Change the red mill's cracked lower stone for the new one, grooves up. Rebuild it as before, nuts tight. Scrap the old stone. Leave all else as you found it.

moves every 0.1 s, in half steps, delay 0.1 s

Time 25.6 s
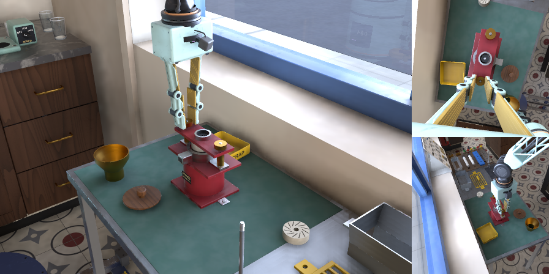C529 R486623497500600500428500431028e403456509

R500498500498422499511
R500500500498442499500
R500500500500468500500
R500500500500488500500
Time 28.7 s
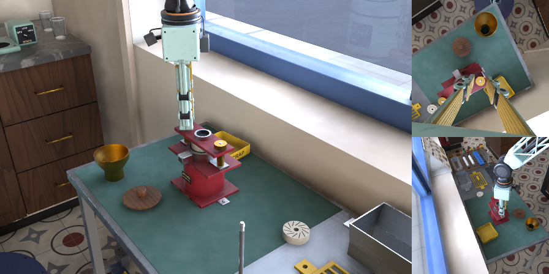C529 R486623497501600500511500599039e402456509

R500500500500580500500
R501500498500580500500
R500500500500582500500
R500500500500582500500
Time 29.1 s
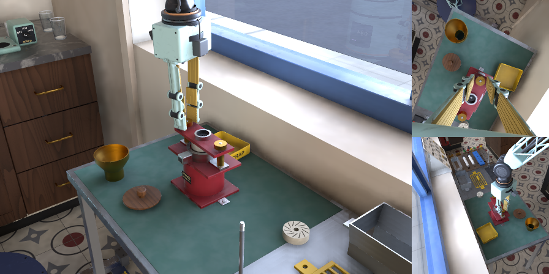C529 R486623497500600500566500575039e403456509

R500500500500580500500
R500500500500580500500
R500500500500580500500
R500500500501582498500
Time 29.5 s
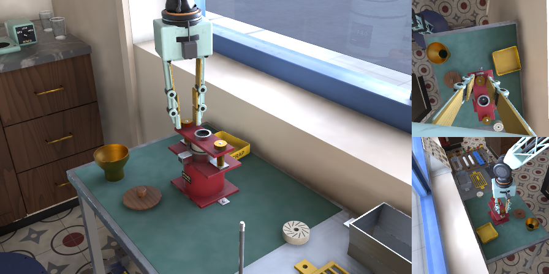C529 R486623497500600500597500525039e403456509

R500500500501574498461
R500500500500548500500
R500500500500512500500
R500500500500466500500
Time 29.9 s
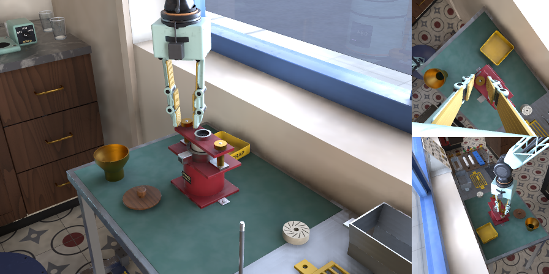C529 R486623497500600500597500474039e403456509

R500498500500434500500
R500498500500420500500
R500498500500418500500
R500500500500418500500
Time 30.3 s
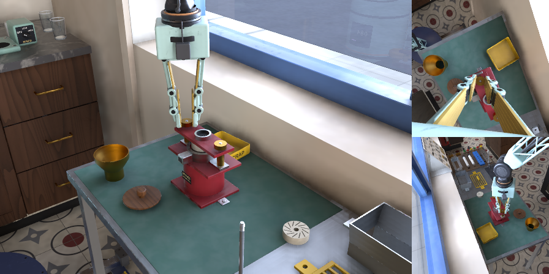C529 R486623497500600500599500513027e403456509

R500500500500418500500
R500500500500420500500
R500500500500420500500
R500498500500418500500
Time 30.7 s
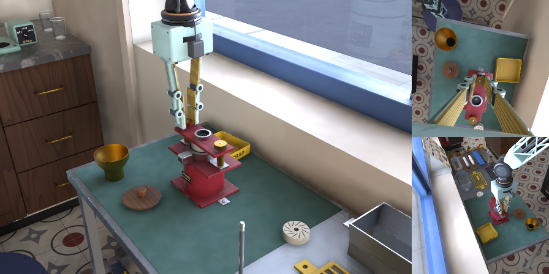C529 R486623497500600500574500567027e403456508

R500498500500418500500
R500498500500420500500
R500498500498420499500
R500498500498418499500
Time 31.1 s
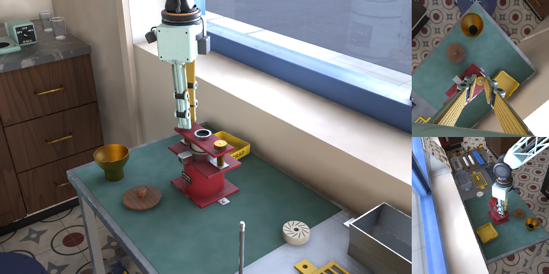C529 R486623497500600500523500597027e403456508

R500498500500418500500
R500498500500420500500
R500498500498420499500
R500498500500418500500
